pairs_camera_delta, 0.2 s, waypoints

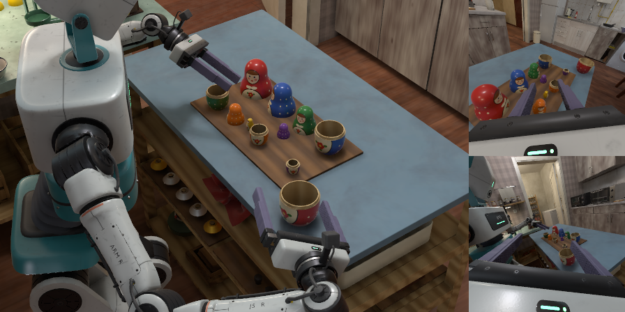R 108 88 1326, -15 -59 80, 93 20 32, 128. L -9 -199 1878, 79 60 -7, -36 38 -85, 58. Camera 1214, -3 -76 -65

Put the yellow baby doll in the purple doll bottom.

R: position x=+0 y=+0 z=+0 rotation rx=+0.0 ry=+0.0 rz=+0.1 | L: position x=+9 y=+9 z=+1 rotation rx=+2.3 ry=-8.6 rz=+1.5 grip=-14
